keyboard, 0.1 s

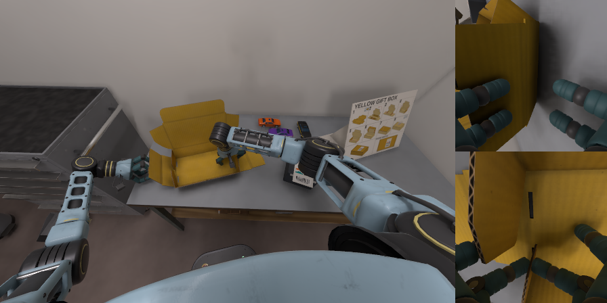R 19 592 414, 19 95 25, -94 24 -22, 64, tips 19 -27 111, 19 53 127, -19 7 117, -19 -8 118. L -311 566 326, 84 48 24, -46 88 -13, 39, tips 19 28 112, 19 -27 112, -19 -27 112, -19 27 111. Base. Head -12 53. Camera 623, 0 80 60, 100 0 0

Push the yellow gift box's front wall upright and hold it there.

R> x2
